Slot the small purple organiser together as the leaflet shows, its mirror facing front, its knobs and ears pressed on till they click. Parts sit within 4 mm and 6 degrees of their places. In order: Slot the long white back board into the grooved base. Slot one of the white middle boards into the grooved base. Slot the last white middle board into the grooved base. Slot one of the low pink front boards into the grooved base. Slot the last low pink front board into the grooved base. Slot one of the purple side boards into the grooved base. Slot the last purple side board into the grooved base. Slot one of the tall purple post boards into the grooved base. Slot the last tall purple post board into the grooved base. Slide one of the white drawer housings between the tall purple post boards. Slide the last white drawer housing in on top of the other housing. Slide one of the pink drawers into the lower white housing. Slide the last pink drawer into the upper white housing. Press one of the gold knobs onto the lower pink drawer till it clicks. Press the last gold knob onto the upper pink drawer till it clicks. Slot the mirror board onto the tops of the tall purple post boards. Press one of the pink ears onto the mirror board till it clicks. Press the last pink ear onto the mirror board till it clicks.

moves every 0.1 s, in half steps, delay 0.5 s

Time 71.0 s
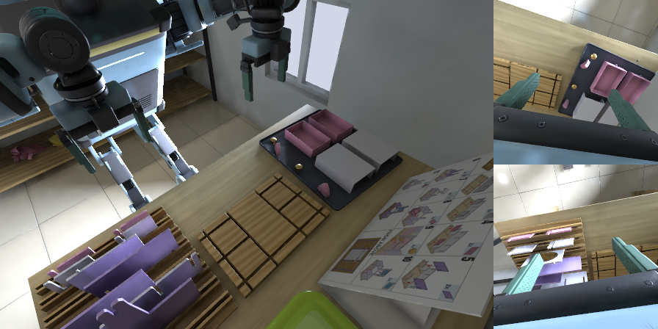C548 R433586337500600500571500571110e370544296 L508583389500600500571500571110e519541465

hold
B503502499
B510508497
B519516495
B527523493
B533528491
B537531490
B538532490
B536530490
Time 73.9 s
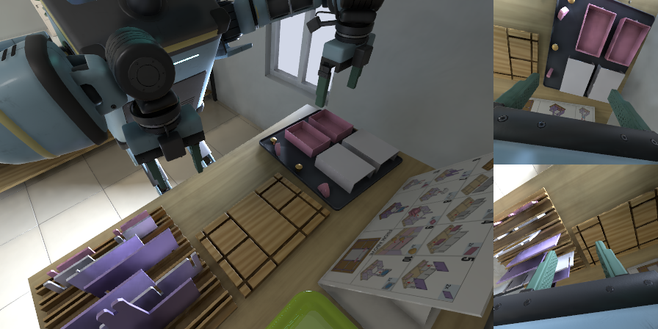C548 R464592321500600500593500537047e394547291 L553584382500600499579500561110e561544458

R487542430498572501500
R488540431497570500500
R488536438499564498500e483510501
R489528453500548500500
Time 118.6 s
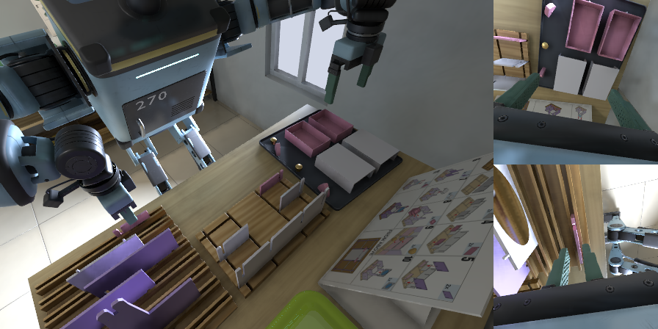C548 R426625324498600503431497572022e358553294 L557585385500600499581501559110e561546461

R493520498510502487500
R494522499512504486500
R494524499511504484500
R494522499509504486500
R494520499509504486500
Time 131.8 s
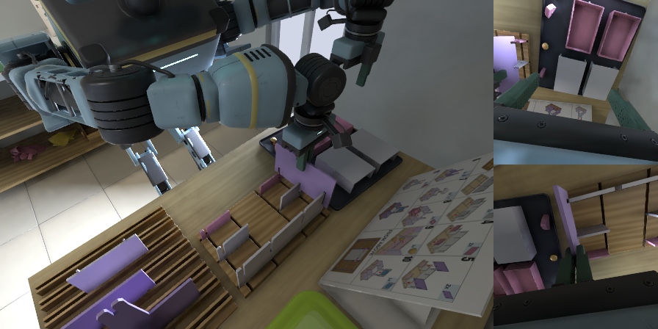C548 R528609346501600498425499434005e455551327 L556585385500600499581500559110e561546461

R501514502
R501510502
R500512500
R500518500502500499500
R501522502
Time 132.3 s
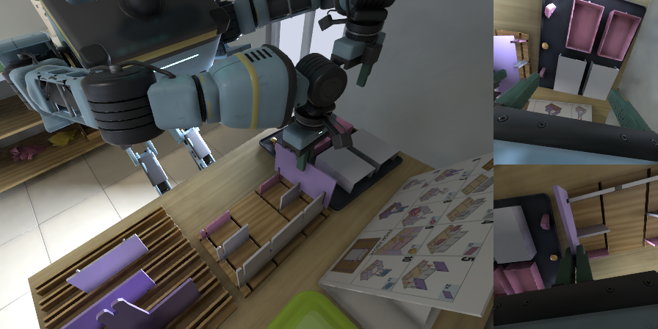C548 R528609346500600498425499434004e455551327 L557585385500600499581500559110e561546461

R502500499
R500500500
hold
hold
hold
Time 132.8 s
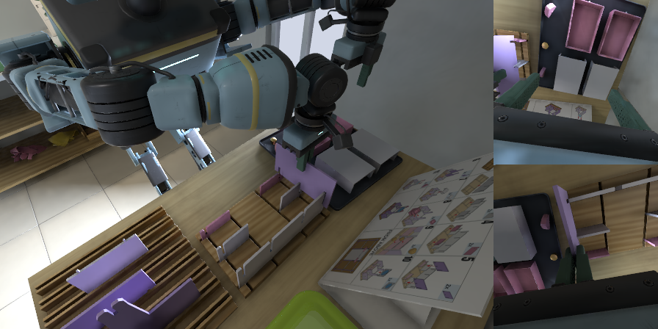C548 R528609346501600499425500434004e454551326 L557585385500600499581500559110e561546461

L500500500
R503500500
R502500503
R501502504
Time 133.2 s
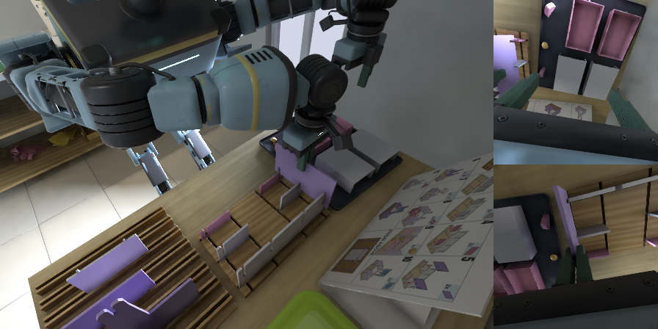C548 R528609346500600499425500434004e454551326 L557585384500600499581500559110e561546461

R498502501
R498502497
hold
R500502500
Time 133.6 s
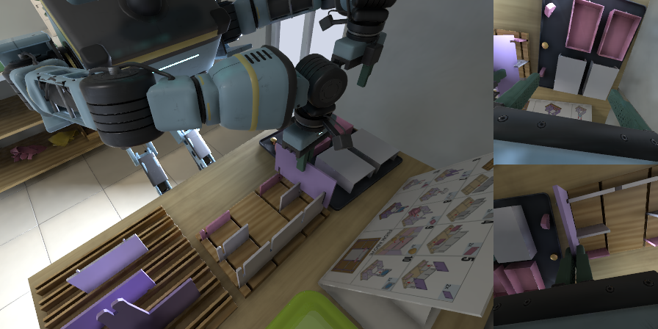C548 R528609346500600499425500434004e454551326 L557585384500600499581500559110e561546461

R501506502
R501510502
R500512500
R500512500
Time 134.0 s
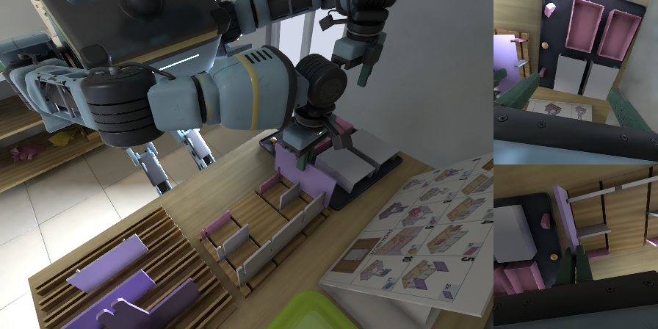C548 R528609346500600499425500434004e454551326 L557585385500600499581500559110e561546461

R500512500
R500512500
R500512500
R500512500
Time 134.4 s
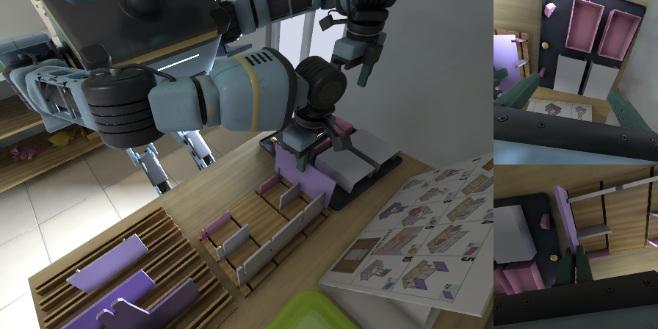C548 R528611346500600499425500434004e454552326 L557585385500600499581500559110e561546461

R500512500
R500512500
R500510500
R500510500
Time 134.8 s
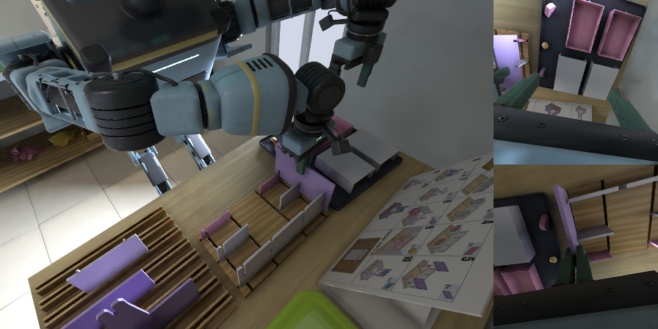C548 R528613346500600499425500434004e454553326 L557585385500600499581500559110e561546461

R500512500
R500512500
R500512500
R500512500
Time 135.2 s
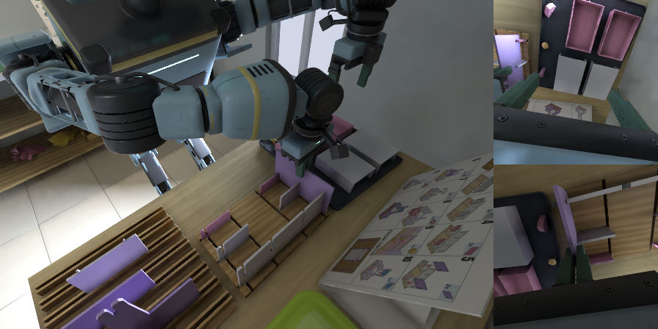C548 R528616346500600499425500434004e455555326 L557585385500600499581500559110e561546461

R500512500
R500510500
hold
hold
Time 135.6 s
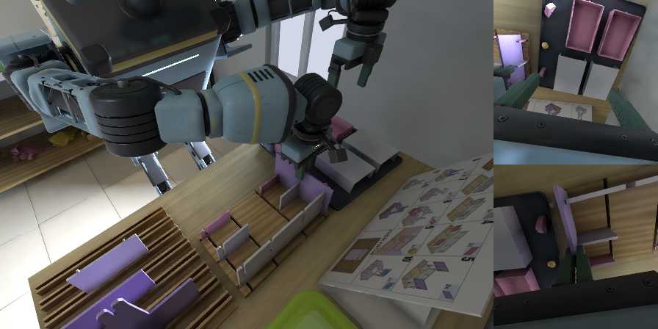C548 R528618346500600499425500434004e455556326 L557585385500600499581500559110e561546461

hold
R500500500502500499510
R500500500500500500508
hold
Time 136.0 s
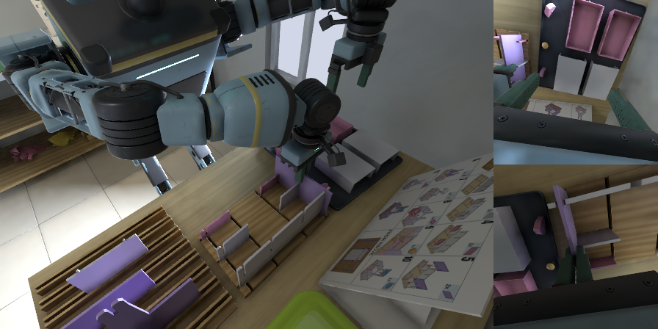C548 R528621346500600499425500434004e455557326 L557585385500600499581500559110e561546461

hold
hold
hold
R500476500502500499510
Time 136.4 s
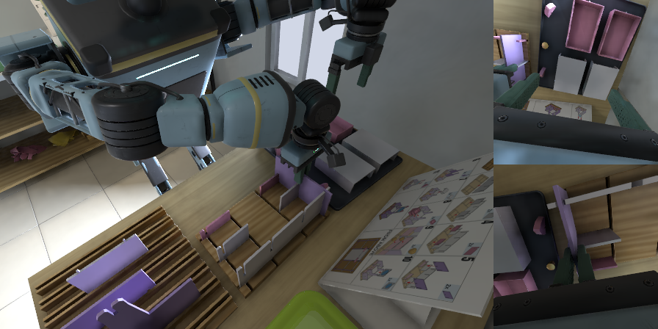C548 R528621346501600500425500434012e455557326 L557585384500600499581500559110e561546461

R496452498500498500500
R479444489500490500500
R457456480500480500500
R427474463500470500500
R402494454501460502500
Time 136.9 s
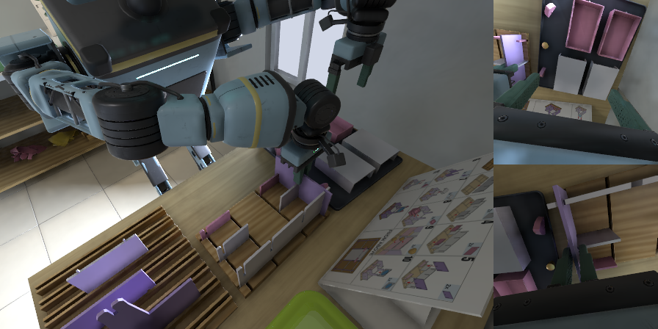C548 R528619346501600500425500434016e455556326 L557585384500600499581501559110e561546461

R392500447501454502500
R390502445500452500500
R391502442500450500500
R392502441501450502500e395498444
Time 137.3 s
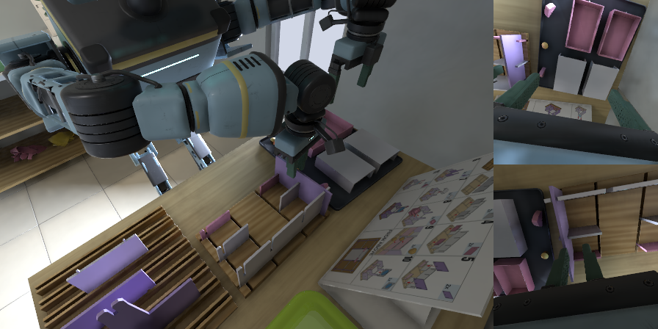C548 R519610342501600499435500424022e447550317 L557585385500600499581501559110e561546461

R393504436500450503500
R398504432500452503500
R399504426501452502500
R402502424501452502500
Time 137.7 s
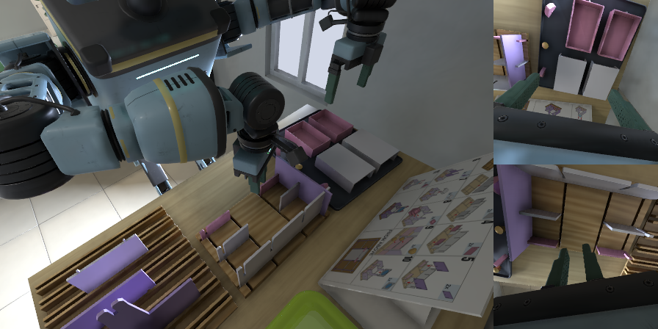C548 R496610330501600500465500406022e425550300 L557585385500600499581501559110e561546461

R405504422498452501500e390510488
R409504421498452501500e395506497
R411502417500452500500
R413500415500452500500
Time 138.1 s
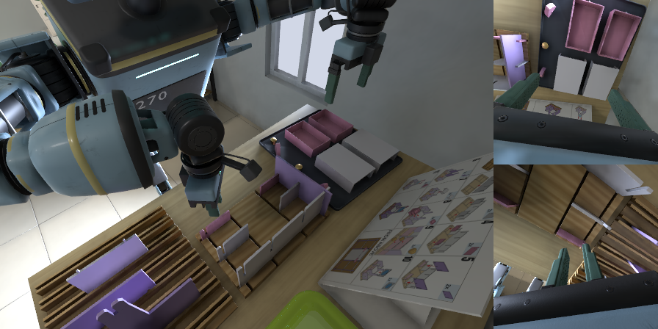C548 R473610316501600500501500400022e401551291 L557585385500600499581501559110e561546461

R416500416498454501500
R423502423500458503500
R442502441500468503500
R464502462498478501500e472500509
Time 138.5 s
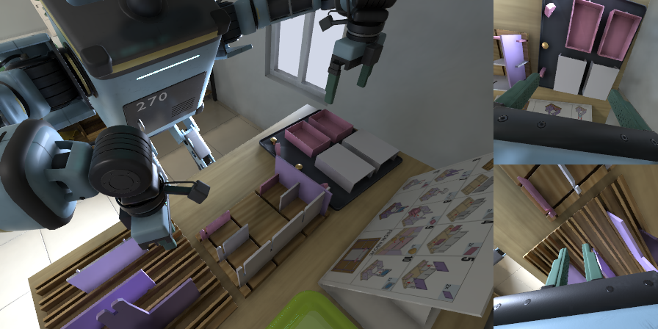C548 R453611299501600500536500407022e377554290 L557585385500600499581501559110e561547461

R483500481
R495500494500496500500
hold
R501500502
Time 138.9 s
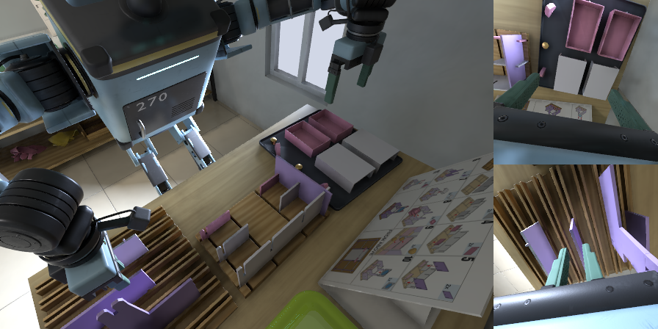C548 R437611283500600501562500422022e361558293 L557585384500600499581501559110e561546461

hold
hold
hold
R501500502
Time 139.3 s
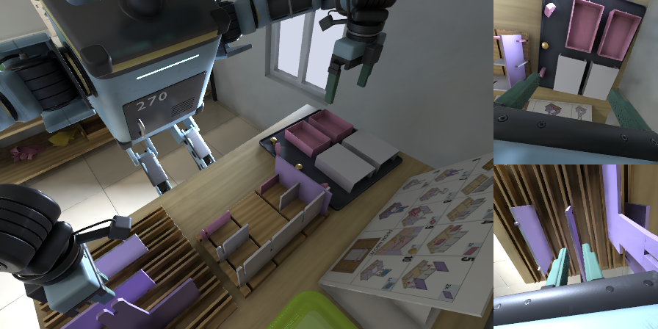C548 R435612281500600501566500425022e359557293 L557585384500600499581500559110e561546461

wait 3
R500520500
R500540500
R500548500
R499542498
R500526500
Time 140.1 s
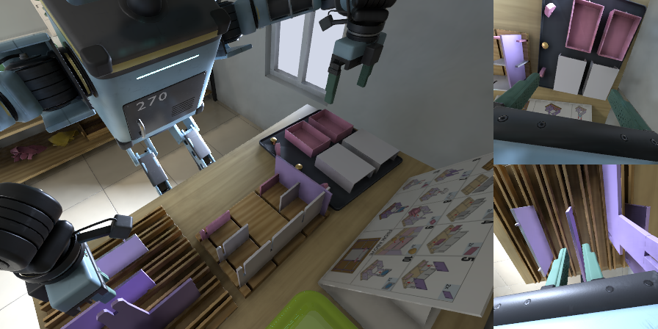C548 R435612281500600500566500425022e360557293 L557585385500600499581500559110e561546461

hold
hold
hold
R500500500500500500478
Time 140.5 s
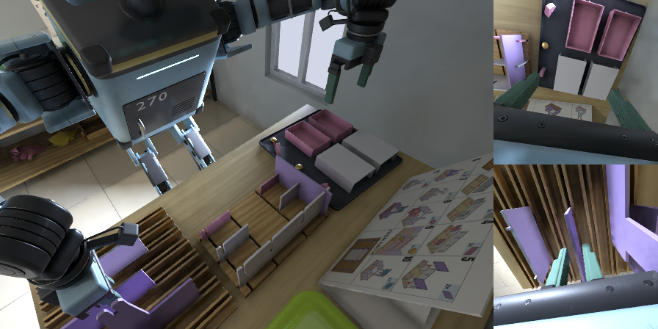C548 R435619281500600500566500425022e360560293 L557585384500600499581500559110e561546461

hold
hold
hold
hold
hold
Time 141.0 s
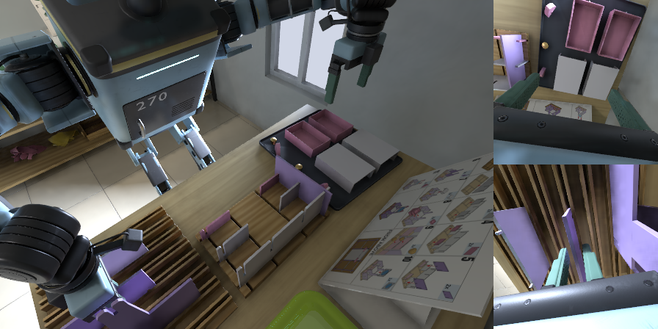C548 R435621281500600500566500425022e360561293 L557585385500600499581500559110e561546461

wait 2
R500476500
R502452506500496500500
R508442524500482500500
R514446547500466500500e510476500
R522452569500448500500e520474497
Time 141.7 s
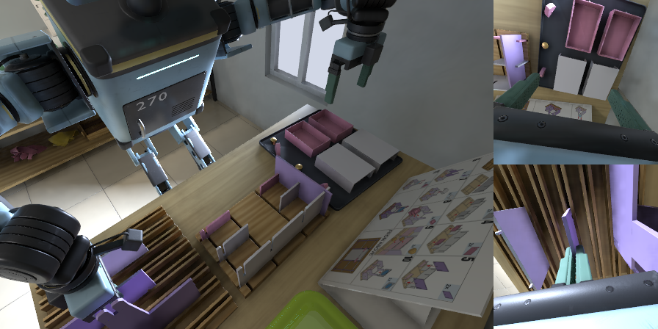C548 R435621281500600500566500425004e360561293 L557585385500600499581500559110e561546461

R527456582500438500500e526476495
R536456583500432500500e542474493
R544454574500430500500
R554454562501428502500
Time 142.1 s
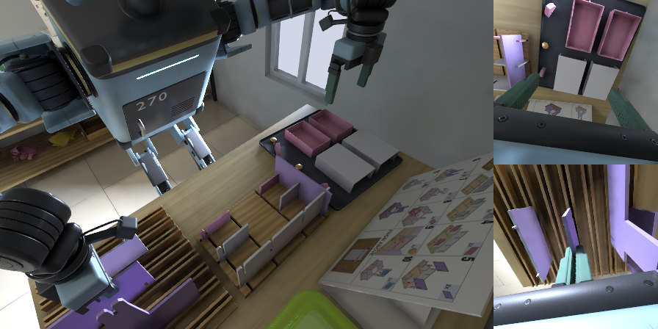C548 R436612285500600500573500432004e360557293 L557585384500600499581500559110e561546461

R566454547501430502500
R579454531500430500500
R585456516502432499500e588472503
R588458506500434500500
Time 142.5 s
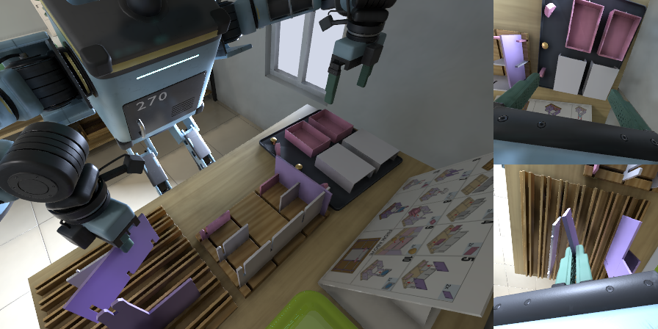C548 R443602301500600500596500472004e369551292 L557585385500600499581500559110e561546461

R587462499499438498500
R570488497499450498500
R550514497500464500500
R527534499500480500500
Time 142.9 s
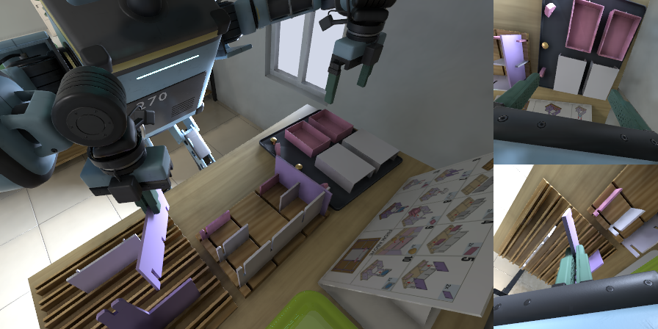C548 R458592310500600500597500525004e387546291 L557585385500600499581500559110e561546461

R509540498
R500528500
hold
hold
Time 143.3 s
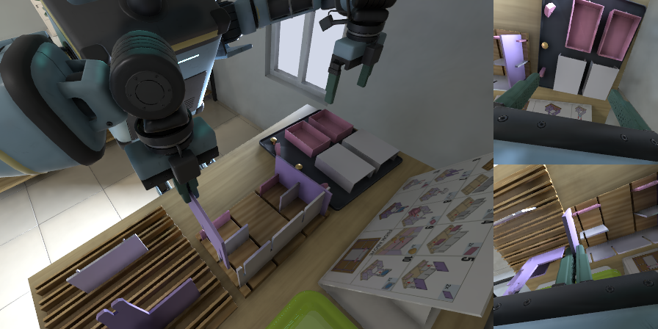C548 R475587310499600500579501562004e403545293 L557585385500600499581500559110e561546461

hold
R500508500
R500516500500498500500
R500524500
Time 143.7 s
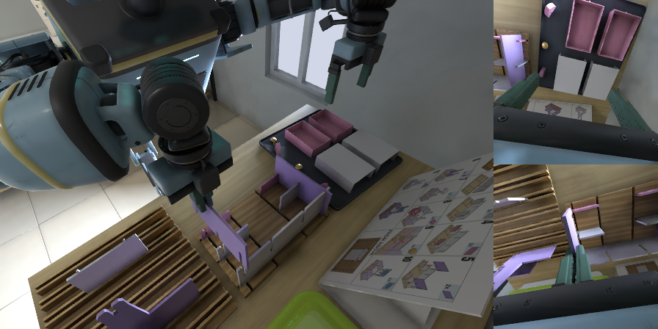C548 R477593310499600500575501566004e403548292 L557585384500600499581500559110e561546461

R500528500
R500536500
R500540500
R500542500e498516497
R500540500e498512497
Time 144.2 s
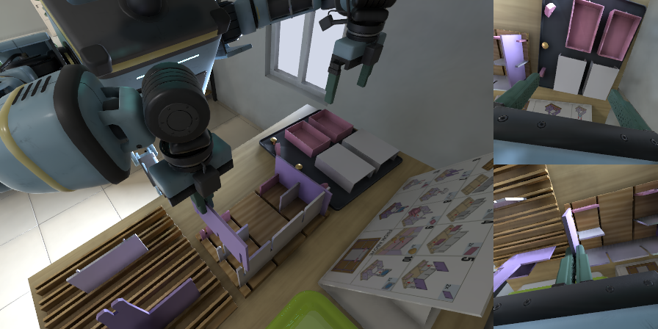C548 R477596310499600500575500567004e403549292 L557585385500600499581500559110e561546461

R500532500
R500526500
R500524500
R500526500
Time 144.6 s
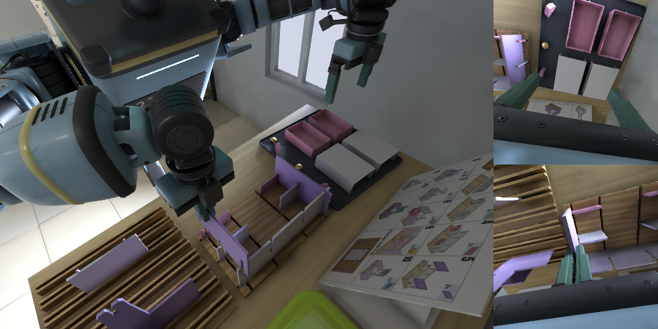C548 R477604310499600500575501567004e403553291 L557585385500600499581500559110e561546461

R500528500
R501528502
R501518502
hold
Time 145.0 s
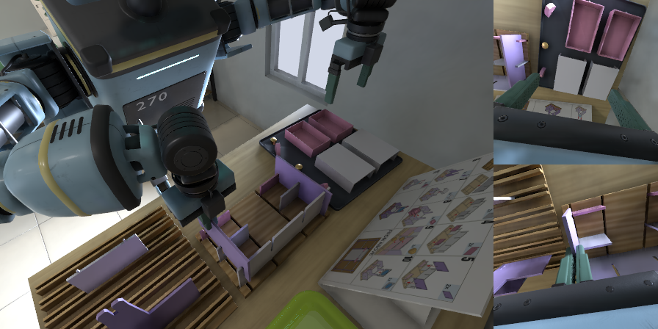C548 R477610310499600500575501567004e403556291 L557585385500600499581501559110e561546461

R500500500
hold
hold
hold
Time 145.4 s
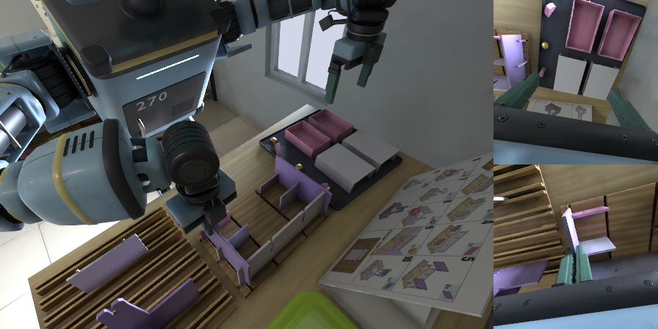C548 R477616310499600500575501567004e404558291 L557585384500600499581500559110e561546461

R500502500
R500504500
R500508500
R500510500
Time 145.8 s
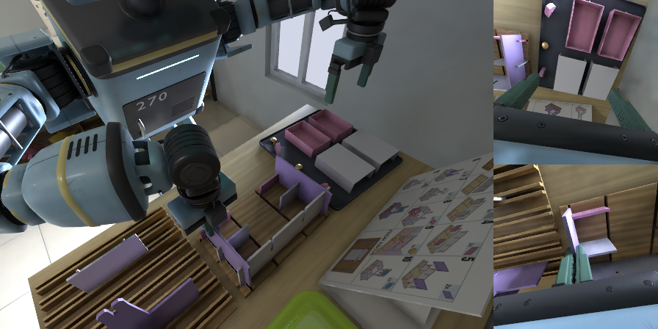C548 R477617310499600500575501567004e404559291 L557585384500600499581500559110e561546461

R500510500
R500512500
R500512500
R500510500
R500506500
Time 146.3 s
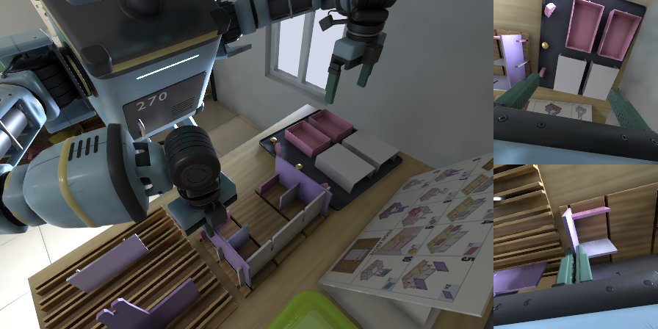C548 R477618310499600500575501567004e404559291 L557585385500600499581500559110e561546461

hold
hold
R500502500500500500510
R500502500500500500508
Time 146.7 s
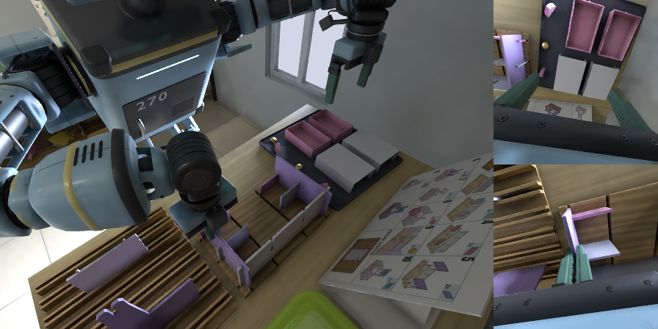C548 R477620310499600500575501567004e404561291 L557585384500600499581500559110e561546461

R500500500
hold
hold
hold
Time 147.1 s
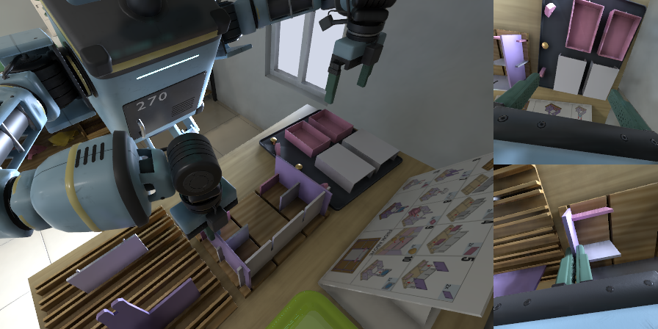C548 R477621310499600500575501567011e404561291 L557585385500600499581500559110e561546461

hold
hold
R499500498
hold
